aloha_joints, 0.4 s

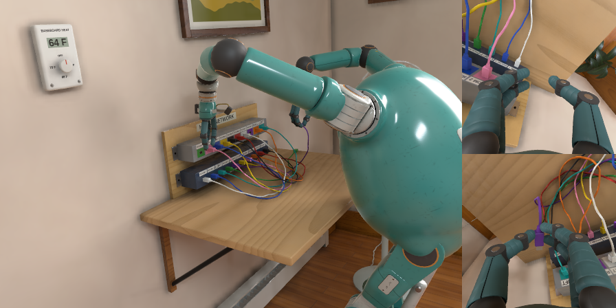R joints 113 76 -79 118 99 -86 -2, 451 -206 201, 12 -3 -99, 36 93 2, 9, tips 0 -14 145, 12 10 147, -12 14 147. L joints 138 73 -117 96 114 -72 -20, 537 265 225, 12 2 -99, -48 88 -4, 30, tips 0 24 146, 12 -23 147, -12 -23 146. Torso joints 438. Base. Camera -388 1195 553, 64 -72 -27, -76 -64 -9
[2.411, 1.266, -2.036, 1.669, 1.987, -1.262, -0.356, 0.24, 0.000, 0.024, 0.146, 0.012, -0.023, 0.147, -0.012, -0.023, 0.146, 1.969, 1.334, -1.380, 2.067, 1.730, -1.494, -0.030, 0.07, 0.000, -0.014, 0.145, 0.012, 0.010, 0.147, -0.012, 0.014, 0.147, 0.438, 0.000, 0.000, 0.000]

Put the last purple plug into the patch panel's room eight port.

[2.439, 1.414, -2.099, 1.640, 1.952, -1.314, -0.362, 0.24, 0.000, 0.025, 0.145, 0.012, -0.023, 0.146, -0.012, -0.023, 0.146, 2.000, 1.150, -1.350, 1.900, 1.750, -1.503, -0.298, 0.00, 0.000, -0.004, 0.141, 0.012, 0.002, 0.143, -0.012, 0.004, 0.144, 0.437, 0.000, 0.000, 0.000]
